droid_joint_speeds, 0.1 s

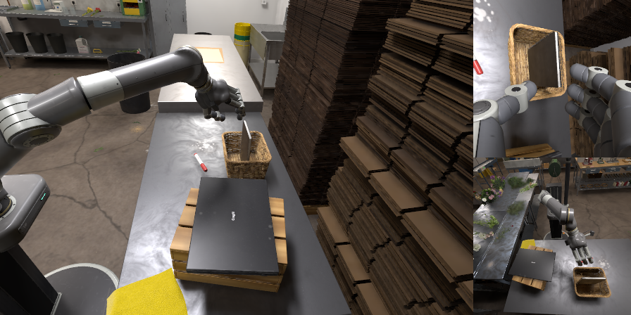R joints 20 47 64 54 -52 69 6, 843 199 326, 50 41 -76, 85 -11 51, 43, tips 0 -34 176, 30 32 178, 0 32 178, -30 32 178. Torso joints 788. Camera 726 -627 761, 15 78 -61, 99 -14 6

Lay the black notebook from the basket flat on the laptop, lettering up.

[-0.54, 0.30, -0.32, -0.51, -0.12, -0.17, 0.48, 0.72, 0.000, 0.000, 0.000, 0.000, 0.000, 0.000, 0.000, 0.000, 0.000, 0.000, 0.000, 0.000, 0.000]
